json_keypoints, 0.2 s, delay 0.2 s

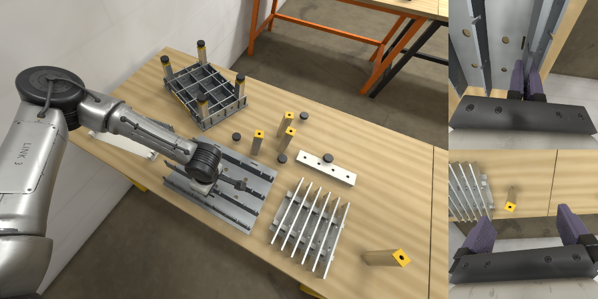R 480 -450 310, 0 0 -100, 0 -100 0, 94. L 392 152 108, 0 0 -100, -99 11 0, 5. Base. Head 23 60. Camera 221 26 705, 46 19 -87, 39 -92 0
{"right": {"points": [480.0, -449.9, 429.9, 479.9, -393.0, 309.8, 480.1, -507.0, 309.9]}, "left": {"points": [392.2, 152.6, 228.0, 379.9, 153.7, 108.0, 404.7, 150.9, 108.0]}, "base": [0.0, 0.0, 0.000], "head": [0.401, 1.051]}

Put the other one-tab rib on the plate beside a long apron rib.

{"right": {"points": [480.2, -449.7, 430.2, 480.1, -392.8, 310.1, 480.3, -506.8, 310.2]}, "left": {"points": [390.7, 153.5, 181.8, 381.0, 154.4, 61.8, 400.9, 152.2, 61.8]}, "base": [0.0, 0.1, 0.000]}
